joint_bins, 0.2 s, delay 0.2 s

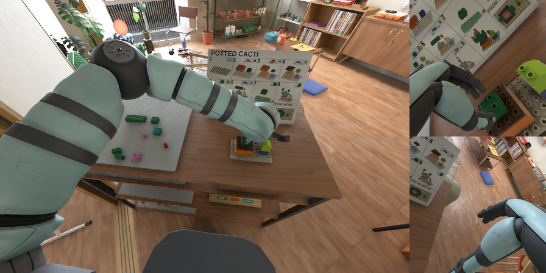R joints 112 97 -66 107 -132 124 -164, 449 -369 377, -8 4 -100, 90 -42 -8, 81, tips 13 -10 103, 18 89 104, 3 90 105. L joints 114 19 -99 92 88 -82 131, 493 -100 88, 2 -2 -100, -100 0 -2, 32, tips 12 -16 104, 20 -60 105, 5 -60 105. Torso joints 230. Base. Head 7 43. Camera 148 7 499, 62 9 -78, 12 -99 -2

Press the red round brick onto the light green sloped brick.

128 128 128 128 128 128 128 255 128 128 128 128 128 128 128 128 128 126 153 124 154 122 129 131 123 128 127 128 128 128 128 128 128 128 128 128 128 128 128 128
